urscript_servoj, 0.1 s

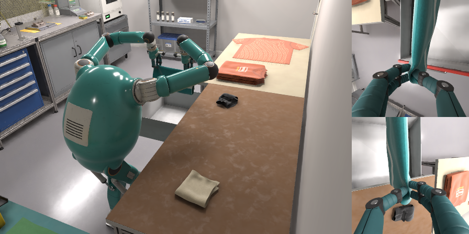R joints 107 65 -57 105 82 -91 54, 569 -159 1015, 38 6 -92, 91 16 38, 0, tips 0 -14 144, 12 3 145, -12 4 145. L joints 120 50 -68 105 -98 98 -90, 531 60 1017, 38 7 -92, -91 -16 -39, 2, tips 0 12 144, 12 -7 146, -12 -7 145. Torso joints 406. Base. Camera -887 -1055 1738, 70 48 -53, 56 -83 -3
servoj([1.8640, 1.1402, -1.0005, 1.8329, 1.4359, -1.5910, 0.9353]) # right
rq_move(254) # right
set_thumb([0.000, -0.014, 0.144]) # right
set_index([0.012, 0.003, 0.145]) # right
set_middle([-0.012, 0.004, 0.145]) # right
servoj([2.0887, 0.8712, -1.1945, 1.8296, -1.7108, 1.7038, -1.5646]) # left
rq_move(252) # left
set_thumb([0.000, 0.012, 0.144]) # left
set_index([0.012, -0.007, 0.146]) # left
set_middle([-0.012, -0.007, 0.145]) # left
set_torso([0.406])
set_base([0.000, 0.000, 0.0000])

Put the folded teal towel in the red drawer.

servoj([1.7863, 1.0888, -1.0383, 1.7769, 1.3272, -1.4971, 0.9104]) # right
rq_move(255) # right
set_thumb([0.000, 0.016, 0.126]) # right
set_index([0.012, -0.020, 0.131]) # right
set_middle([-0.012, -0.018, 0.132]) # right
servoj([2.0081, 0.8540, -1.2503, 1.7939, -1.8266, 1.6191, -1.5888]) # left
rq_move(255) # left
set_thumb([0.000, -0.018, 0.125]) # left
set_index([0.012, 0.018, 0.131]) # left
set_middle([-0.012, 0.014, 0.133]) # left
set_base([0.000, 0.000, -0.0003])
